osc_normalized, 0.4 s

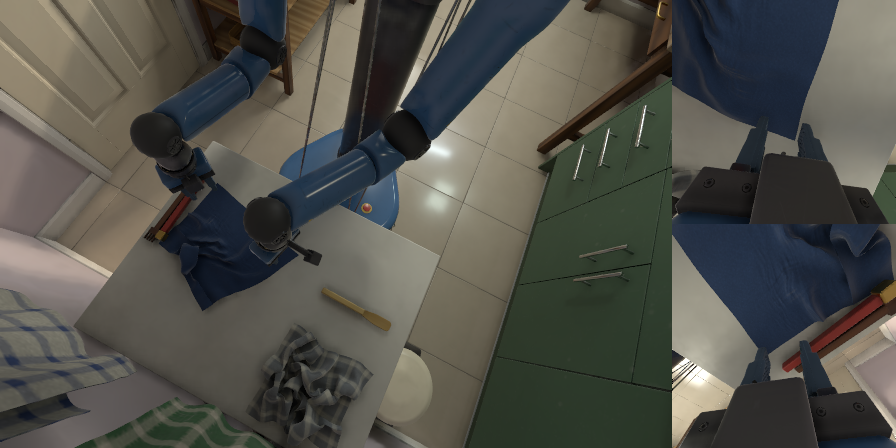R 458 -227 825, -1 0 -100, 84 -55 -1, 40. L 502 8 819, 0 0 -100, -97 22 0, 41. Base. Camera 605 140 1521, -30 -6 -95, -45 89 8

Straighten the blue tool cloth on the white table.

[-0.032, 0.060, -0.015, -0.004, -0.001, 0.410, 0.14, 0.001, -0.007, -0.003, 0.000, 0.000, 0.000, 0.13, 0.000, 0.000, 0.000]
